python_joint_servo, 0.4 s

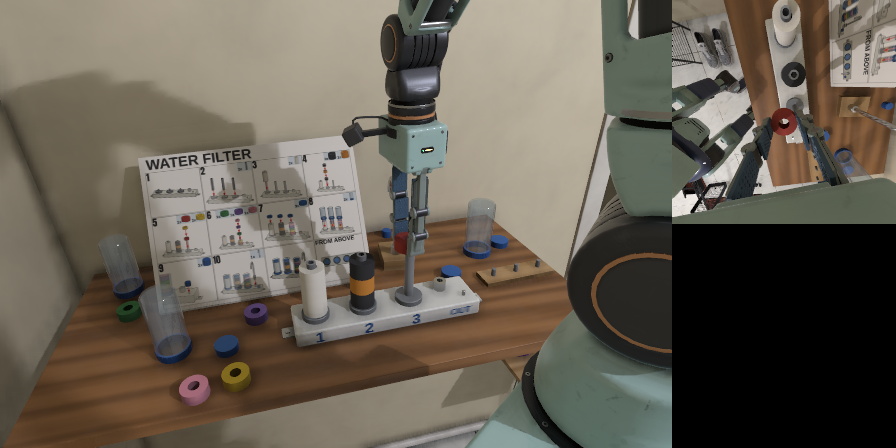R joints -7 8 -29 128 5 45 -91, 357 -123 1040, 0 0 -100, 91 -41 0, 40. Torso joints 414. Base. Camera 0 335 1367, 67 -58 -47, -68 -74 -5
arm.servo_j([-0.124, 0.136, -0.509, 2.235, 0.088, 0.789, -1.587])
arm.gripper.move(0.040)
torso.move(0.414)
base.move(0.000, 0.000, 0.000)

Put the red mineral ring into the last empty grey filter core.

arm.servo_j([-0.057, 0.220, -0.514, 2.166, 0.146, 0.787, -1.694])
arm.gripper.move(0.032)
